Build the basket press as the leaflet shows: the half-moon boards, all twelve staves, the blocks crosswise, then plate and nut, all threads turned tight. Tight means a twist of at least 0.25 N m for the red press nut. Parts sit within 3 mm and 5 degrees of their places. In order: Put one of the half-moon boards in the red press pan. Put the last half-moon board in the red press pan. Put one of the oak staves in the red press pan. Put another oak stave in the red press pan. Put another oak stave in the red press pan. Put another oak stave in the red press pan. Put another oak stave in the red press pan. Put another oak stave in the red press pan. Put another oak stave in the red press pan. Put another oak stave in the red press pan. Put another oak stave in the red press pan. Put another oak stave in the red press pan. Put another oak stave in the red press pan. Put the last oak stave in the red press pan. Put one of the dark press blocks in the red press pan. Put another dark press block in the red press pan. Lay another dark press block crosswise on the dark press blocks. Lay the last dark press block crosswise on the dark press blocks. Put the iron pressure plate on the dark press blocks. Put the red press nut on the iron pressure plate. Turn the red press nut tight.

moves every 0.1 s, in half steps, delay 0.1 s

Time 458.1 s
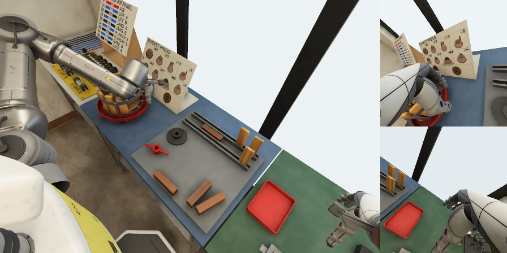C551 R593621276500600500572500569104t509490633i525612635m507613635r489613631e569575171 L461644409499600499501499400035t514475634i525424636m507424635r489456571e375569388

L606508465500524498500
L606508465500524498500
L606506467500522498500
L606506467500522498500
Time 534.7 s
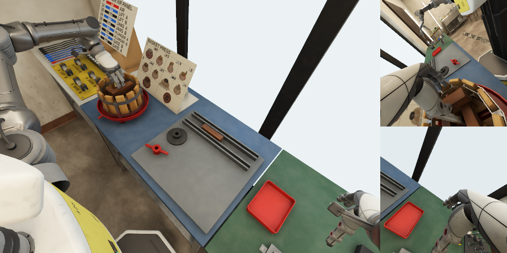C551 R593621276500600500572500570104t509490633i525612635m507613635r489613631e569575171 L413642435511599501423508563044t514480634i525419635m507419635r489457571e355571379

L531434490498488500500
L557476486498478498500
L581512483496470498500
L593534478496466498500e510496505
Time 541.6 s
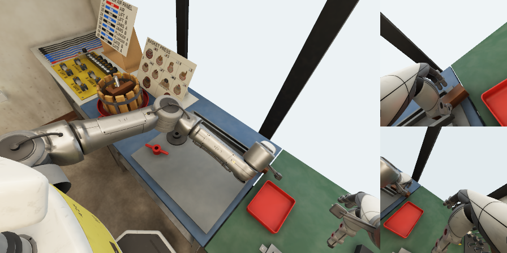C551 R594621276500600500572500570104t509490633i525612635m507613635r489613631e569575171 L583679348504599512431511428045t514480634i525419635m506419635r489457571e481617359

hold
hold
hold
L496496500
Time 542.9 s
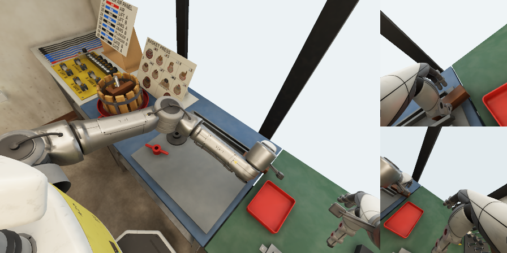C551 R593621276500600500572500570104t509490633i525612635m507613635r489613631e569575171 L584678349503599511434510426045t514480634i525419635m506419635r489457571e482617357

L504498498500490498500
hold
hold
hold
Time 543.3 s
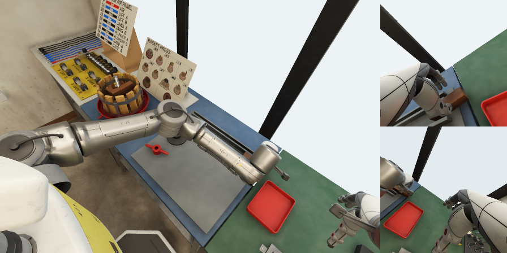C551 R593621276500600500572500569104t509490633i525612635m507613635r489613631e569575171 L586678348503599511438511422045t514480634i525419635m506419635r489457571e484618354

hold
L498516500500500502500t501496500i500502500m500504500
L496534502t501495500i500504500m500505500
L496542500m500505500
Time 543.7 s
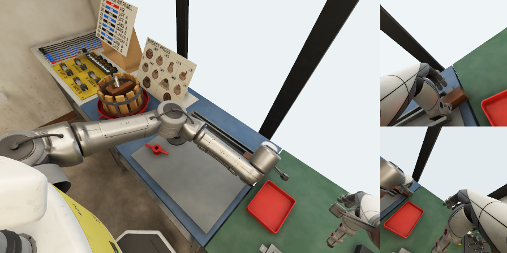C551 R593621276500600500572500570104t509490633i525612635m507613635r489613631e569575171 L586681348502599512438510422041t514478634i525420635m506421635r489457571e484618353

L496538500t501496500i500504500m500505500
L496520500t501496500i500504500m500505500
Lm500505500
Lt501496500i500503500m500505500
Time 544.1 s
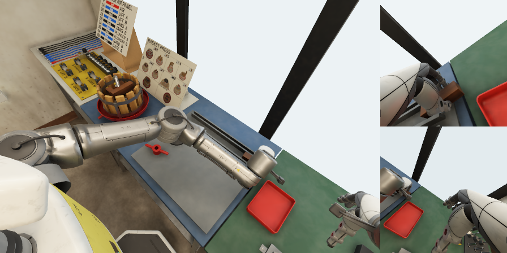C551 R593621276500600500572500570104t509490633i525612635m507613635r489613631e569575171 L586687348502599512438510422030t515473634i525426635m506428635r489457571e484623351

Lt500501500i500503501m501500500
Li500503500
Li500505500
Li500506500
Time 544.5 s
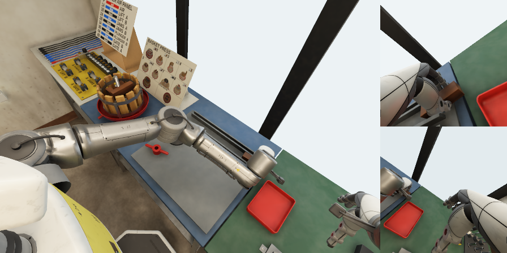C551 R593621276500600500572500570104t509490633i525612635m507613635r489613631e569575171 L586687349502599512438510422029t515474634i525429635m507428636r489457571e484623351

Lt501489498i500504499m499506498r500500499
Lt502477494i499508497m499511496r500500497
Lt503470490i498512495m499513494
Lt503472491m499513495r500500497
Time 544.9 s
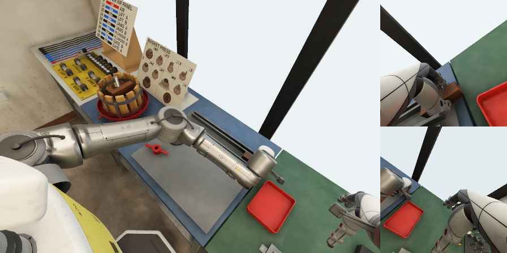C551 R593621276500600500572500570104t509490633i525612635m507613635r489613631e569575171 L586687349502599512438510422025t515471634i526430635m507430635r489457569e484623351

Lt503472491i498514496r500500497
Lt502472491r500500497
L496496500t502472491m500513495r500499497
L498474500t502472491i498514495r500499497
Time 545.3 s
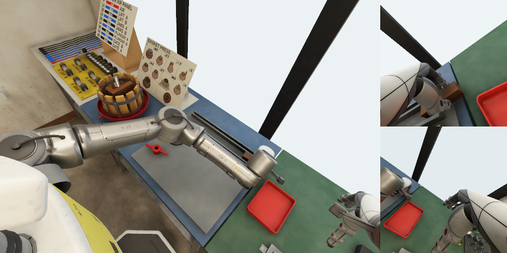C551 R593621276500600500572500570104t509490633i525612635m507613635r489613631e569575171 L586687348502599512438510422025t515471634i525430635m506430635r489457566e484623351

L496446500t502472491r500499497e503466510
L483422509500496500500t502472490
L463414520500492500500t502472491r500499498
L438430536500486500500t502472491
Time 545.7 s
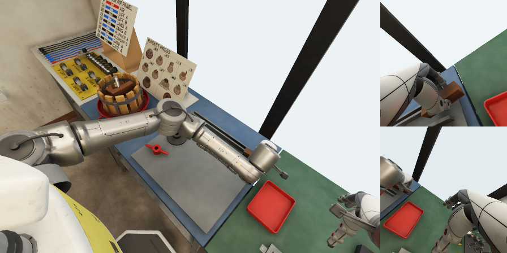C551 R594621276500600500572500570104t509490633i525612635m507613635r489613631e569575171 L584676350502599512440510421024t515471634i525431635m507430635r489455562e484617355

L417452549500480500500t502472491r500498499e458476561
L405468556498478502500t502472491
L403470558498478502500t502472491
L403474558500476504500t502472491
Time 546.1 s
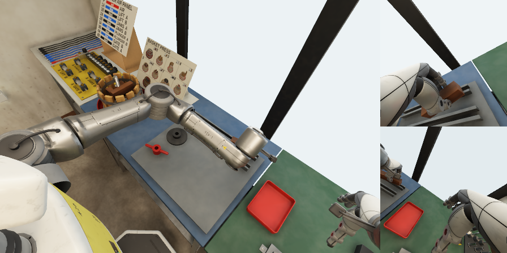C551 R593621276500600500572500570104t509490633i525612635m507613635r489613631e569575171 L567666360501599511451510414024t515471634i525431635m507430635r489453560e474612368

L403474558500476504500t502472491e443490550
L403474558500476502500t502472491e441486548
L403472558500476502500t502472491e435488546
L403474558498476502500t502472491e435488542
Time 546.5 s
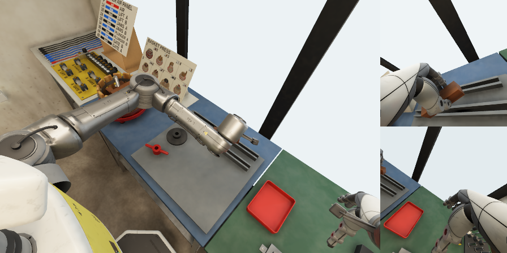C551 R593621276500600500572500570104t509490633i525612635m507613635r489613631e569575171 L550662370499599512464510407024t515471634i525431635m507430635r489453560e460610380

L403474558498476502500t502472491e433458542
L404472560500476502500t502472491e436432538
Re502496506 L404472560500476504500t502472490e434422534
L401472558498476504500t502472490e428430531
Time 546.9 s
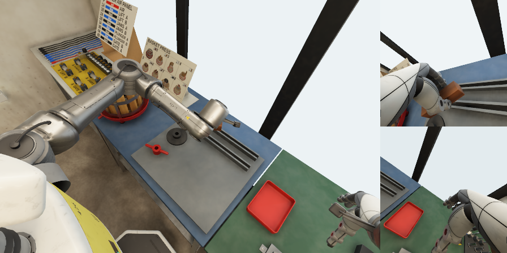C551 R593621276500600500572500570104t509490633i525612635m507613635r489613631e569575171 L528656384497599511482510402024t515471634i525431635m507430635r489453560e445602389

Re504512506 L401474558498476502500t502472491e425450525
L404470560500476502500t502472491e425444519
L404474560500476502500t502472491e423450515
L403472558500476502500t502472490e425462511
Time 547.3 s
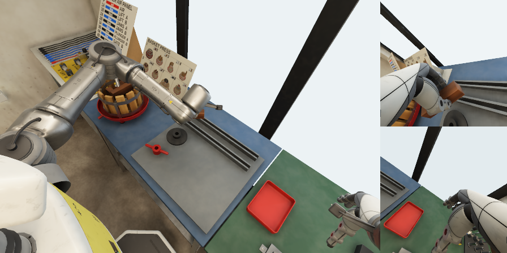C551 R593621276500600500572500570104t509490633i525612635m507613635r489613631e569575171 L508650396494599509498509400024t515471634i525431635m507430635r489453560e429590395

L401474558498476502500t502472490e418476509
L401472558498476502500t501472490e420480505
L403472558500478502500t501472491e422482501
L405472558500478502500t501472491e426480497
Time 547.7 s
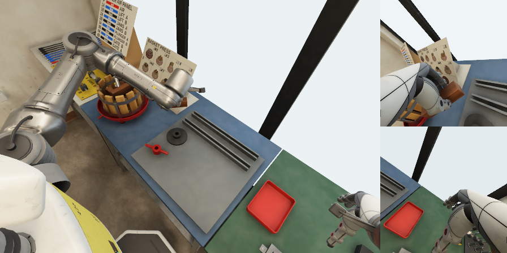C551 R593621276500600500572500570104t509490633i525612635m507613635r489613631e569575171 L488645408492599507515508402024t515471634i525431635m507430635r489453560e411583397

L403472558500476502500t501472491
L403472556500476500500t501472490
L405474556500478500500t501472490
L405474556500478502500t501472490
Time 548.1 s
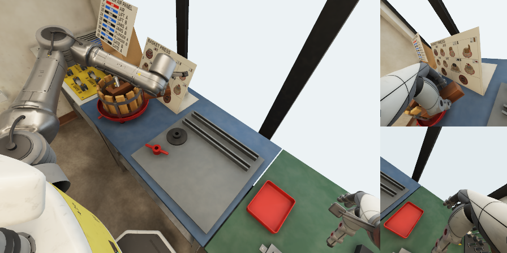C551 R593621276500600500572500570104t509490633i525612635m507613635r489613631e569575171 L468640421491599506531508405024t515471634i525431635m507430635r489453560e393579395

L405474556500476502500t501472491e441482484
L405472558500476502500t501472491e445482481
L405472558500478500500t501472491e449488481
L405474556500478500500t501472490e451490481
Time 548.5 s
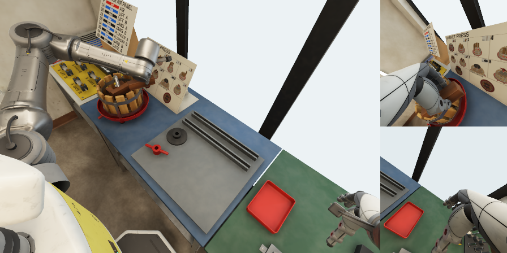C551 R593621276500600500572500570104t509490633i525612635m507613635r489613631e569575171 L451635431490599504545508411024t515471634i525431635m507430635r489453560e379575391

L405472556500478500500t501472490
L405474556500476502500t501472490
L405478554500476502500t501472490
L405484556502478502500t501472491
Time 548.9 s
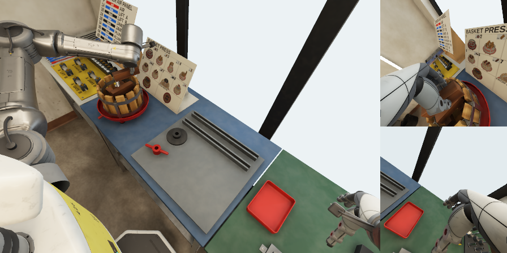C551 R593621276500600500572500570104t509490633i525612635m507613635r489613631e569575171 L429629445490599501561507421024t515471634i525431635m507430635r489453560e369573387

L405492554502478502500t501472491
L423518545500482500500t501472491
L444548532500486500500t501472490
L469562516t501472490
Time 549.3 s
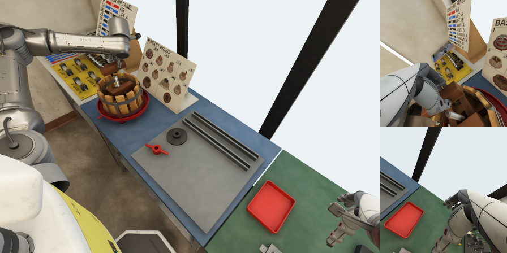C551 R593621276500600500572500570104t509490633i525612635m507613635r489613631e569575171 L412630455490599499571507430024t515471634i525431635m507430635r489453560e363573384

L490560505t501472490e508512507
L500538498t501472490
L502512496502500500500t501472490
Lt501472490
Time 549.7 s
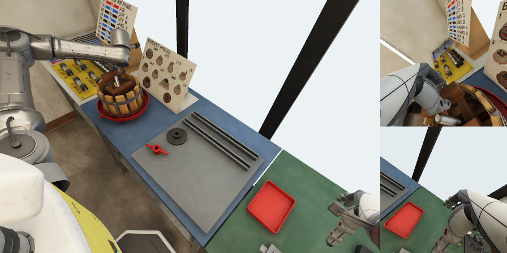C551 R593621276500600500572500570104t509490633i525612635m507613635r489613631e569575171 L408642458489599499573507432024t515471634i525431635m507430635r489453560e363576385

Lt501472491
Lt501472491
Lt500472490
L502498496t500472490
Lt500472490
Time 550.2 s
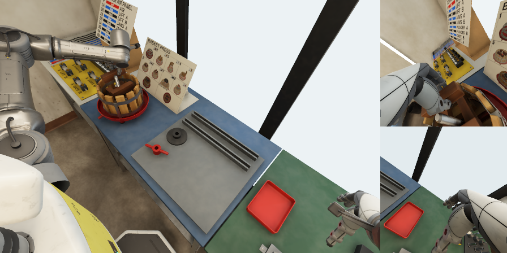C551 R593621276500600500572500570104t509490633i525612635m507613635r489613631e569575171 L408642458489599499573508432024t515471634i525431635m507430635r489453560e363576385

Lt500472490
L500496496t500472490
Lt500472490
Lt500472490
L496504496498498502500t500472490
L489516491496494502500t500472490
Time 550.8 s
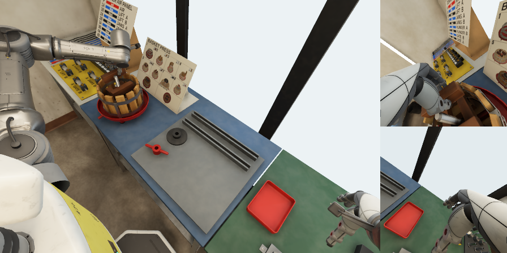C551 R593621276500600500572500570104t509490633i525612635m507613635r489613631e569575171 L409642457489599499573508432024t515471634i525431635m507430635r489453560e363576385

L487530489496492502500t500472490
L491542491t500472490
L496544494498498502500t500472490
L498536496t500472490
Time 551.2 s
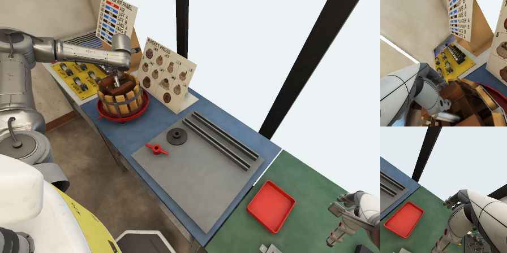C551 R593621276500600500572500570104t509490633i525612635m507613635r489613631e569575171 L407647456488599497575507435024t515471634i525431635m507430635r489453560e364578386

L500522498t500472490
Lt500472490
Lt500472490
Lt500472490
